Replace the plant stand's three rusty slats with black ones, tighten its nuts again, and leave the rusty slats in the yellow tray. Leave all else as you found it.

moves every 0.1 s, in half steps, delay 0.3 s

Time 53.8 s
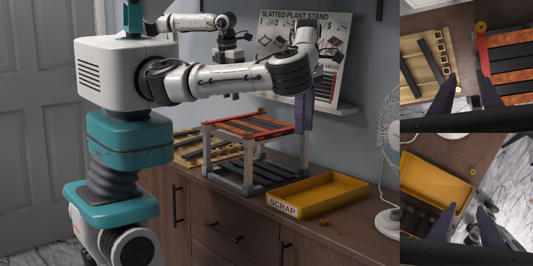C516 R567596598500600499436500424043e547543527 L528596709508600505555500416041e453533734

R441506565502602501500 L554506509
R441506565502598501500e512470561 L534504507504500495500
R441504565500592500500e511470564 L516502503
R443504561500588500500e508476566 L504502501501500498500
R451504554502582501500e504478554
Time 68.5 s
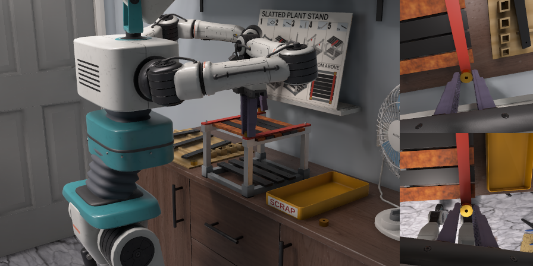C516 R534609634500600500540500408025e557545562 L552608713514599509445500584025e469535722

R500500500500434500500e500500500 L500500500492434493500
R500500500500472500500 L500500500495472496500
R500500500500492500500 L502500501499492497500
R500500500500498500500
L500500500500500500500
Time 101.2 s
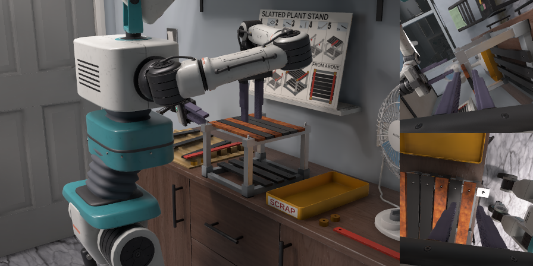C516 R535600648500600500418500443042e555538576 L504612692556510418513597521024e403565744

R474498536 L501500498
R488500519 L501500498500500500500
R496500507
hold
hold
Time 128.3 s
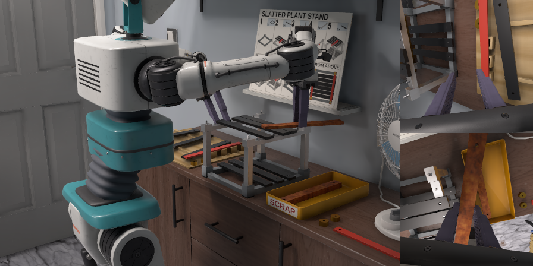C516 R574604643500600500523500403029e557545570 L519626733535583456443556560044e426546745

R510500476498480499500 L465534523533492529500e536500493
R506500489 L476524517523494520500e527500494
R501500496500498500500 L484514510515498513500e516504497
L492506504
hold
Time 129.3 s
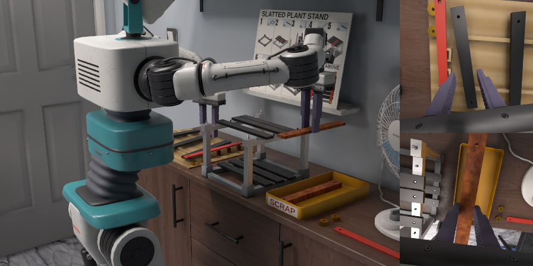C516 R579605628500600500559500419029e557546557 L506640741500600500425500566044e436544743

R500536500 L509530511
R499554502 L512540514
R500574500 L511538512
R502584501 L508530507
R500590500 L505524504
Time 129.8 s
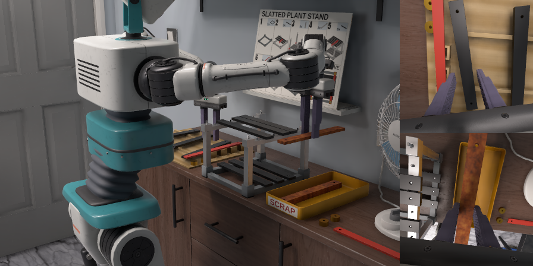C516 R579611628500600500559500419029e557548557 L507645743500600500425500566044e438546742

R500592500 L501518503500500500460
R500588500 L498510499500500500460
R500582500 L500502500500500500460
R500570500
R499554502
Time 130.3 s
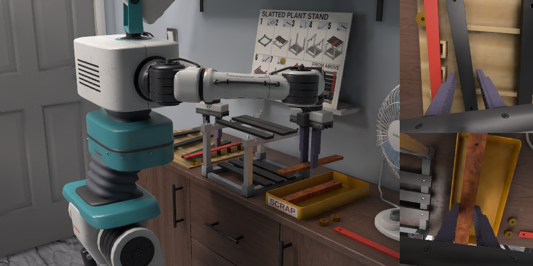C516 R579635628500600500559500419029e557558557 L508652744500600499425500566044e441551742

R499536502 L498500499500500500471
R500520500 L498498499
R501512498 L500490500
R501510498500500500513 L500476500
L499452497
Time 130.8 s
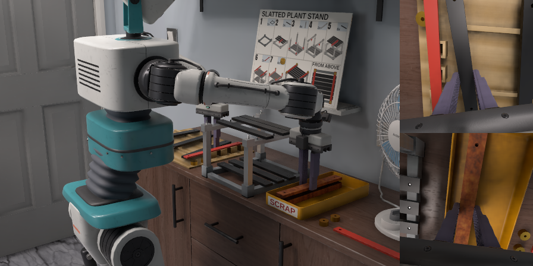C516 R579650629500600500559500419029e557566559 L508652744500600500425500566029e441551742

L497430497
L493412496
R500500500 L489402494
L490396493e478454497
R500498500 L491396489e478456495
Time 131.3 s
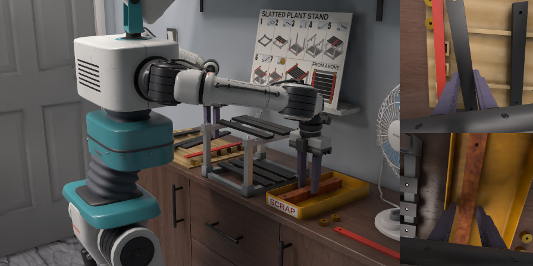C516 R579652628500600500559500419042e557567559 L508642744500600500425500566029e438546742

R500490500 L494400479e483458493
R500478500 L497406470500504500500
R500458500e503474497 L502422454500518500500
R500438500 L508442442499534502500
R500420500 L516462430499548502500
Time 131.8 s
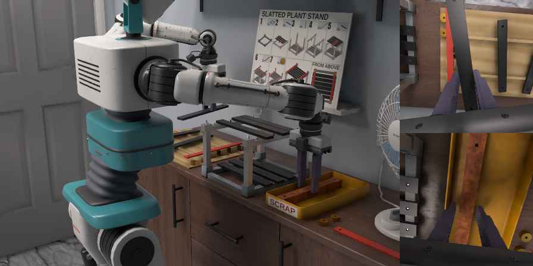C516 R579650628500600500559500419042e557566559 L506611740500600500425500567029e431535742

R500408500 L521476423500558500500
R500404500 L524488413500562500500
R500402500 L524498405500560500500
R500402500 L527502402498560499500e552488477
R497404497 L529502402498562499500
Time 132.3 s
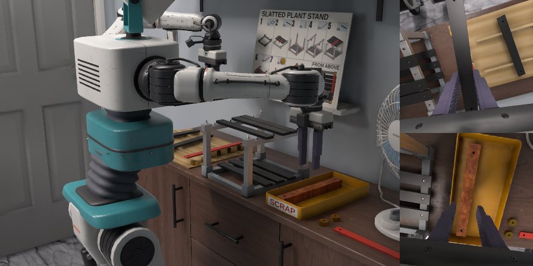C516 R579633628500600500559500419042e557558557 L509599724500600500453500588029e435528739

R487414481 L529500402498560499500
R478432464500502500500 L527500402500560500500
R470466450 L528500400500560500500
R469498446499502502500 L528502400498560499500
R475510459 L527502402498560499500e559498452
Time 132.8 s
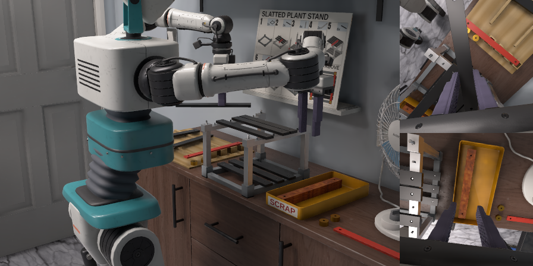C516 R578606627500600500559500419042e557547555 L517599697500600500511500599029e450526732

R485508476 L528500406498560499500
L525500416500554500500
R498500499 L521502429500544500500
R500500500 L514502450498530499500
Re499494497 L508500469498518499500
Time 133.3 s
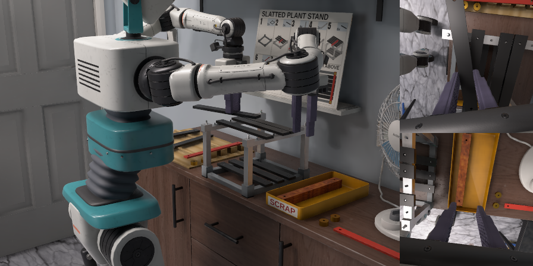C516 R571603615500600501558500418042e554547543 L525599667500600500568500573029e468525719

L504500487500508500500
hold
L500500500500500500500
hold
hold
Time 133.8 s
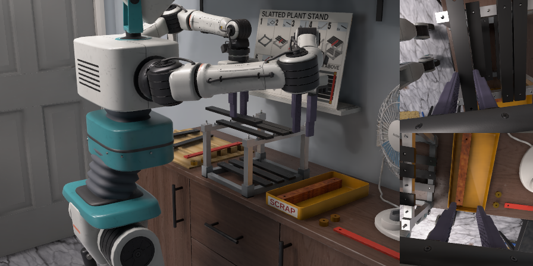C516 R571603615500600500558501418042e554546543 L528600657500600500582500557029e476527711

L500504500
L503512497
L504524493
L507532490
L507530490
L505526491
L504518495
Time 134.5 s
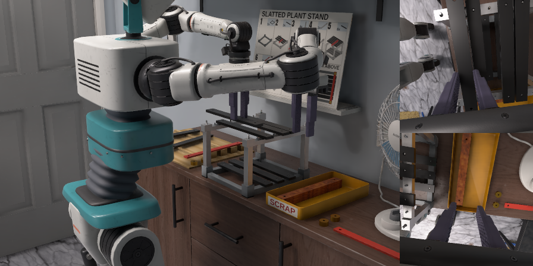C516 R571603615500600500558500418042e554546543 L528601657500600500582500557029e477528710

L503512499
L500510500
L500510500
L500510500
L500510500
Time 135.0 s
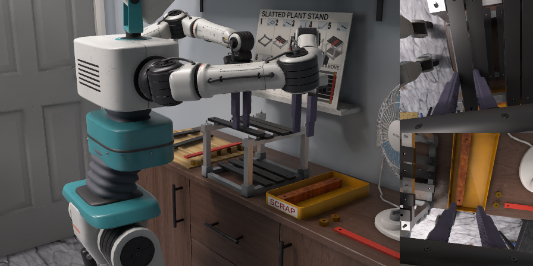C516 R571603615500600500558500418042e554546543 L530609655500600500582500557029e479531709

hold
hold
hold
L500500500500500500510
L500500500500500500509
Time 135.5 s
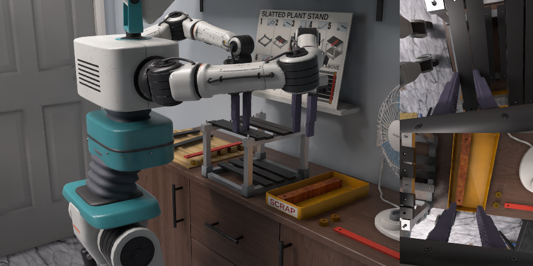C516 R571603615500600500558500418042e554546543 L530611655500600500582500557029e480533709

hold
hold
L500494500500500500505
L500482500
L496466507
L485450520
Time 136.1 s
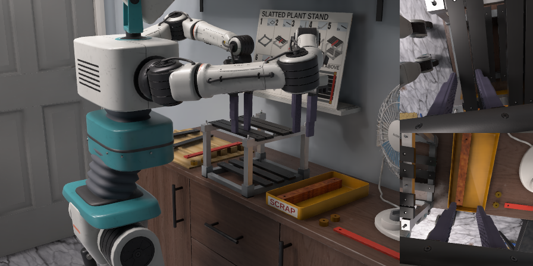C516 R571603615500600500558500418042e554546543 L530611655500600500582500557039e480533709

L470454543
L453476569e441482561
L444494585
L440500590
L440500590
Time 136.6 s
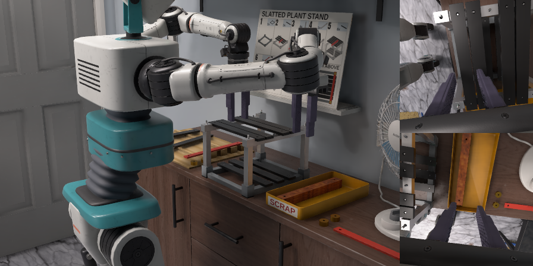C516 R571603615500600500558501418042e554546543 L526602660500600500582500557044e474528714

L440500588
L442506589500498500500
L449514593500492500500e415516544
L458524592501478503500
L468532588501456503500
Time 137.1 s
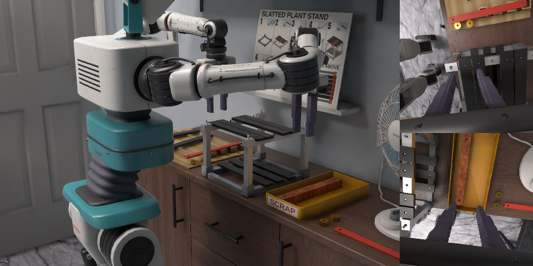C516 R571603615499600500558501418042e554546543 L510601684500600500582500557044e452529732

L474542588501440503500
L482548591502436501500
L484552589502438501500
L484552589500438500500
L485550587500438500500e464522507
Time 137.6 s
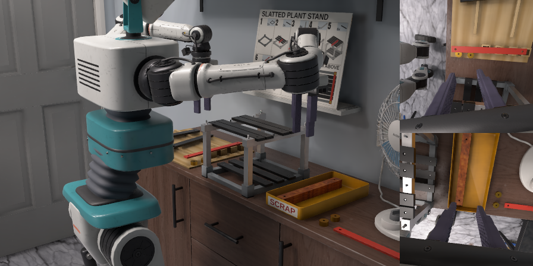C516 R571603615500600500558501418042e554546543 L499608709500600499561500580044e431536742

L484552589502436501500e469516505
L486550590503436499500
L485552587502438501500
L483552587500438500500
L484552589501438498500
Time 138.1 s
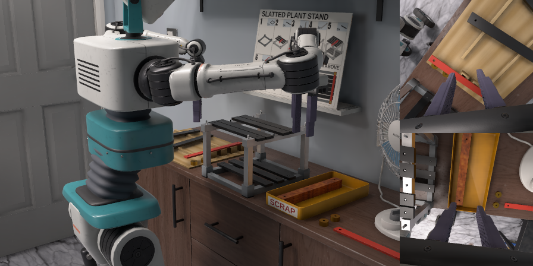C516 R571603615500600500558501418042e554546543 L494623734500600499504501600044e421543745

L486548584503442499500
L487542574502448501500
L490532558502460501500
L494520538502474501500
L498510518503486499500
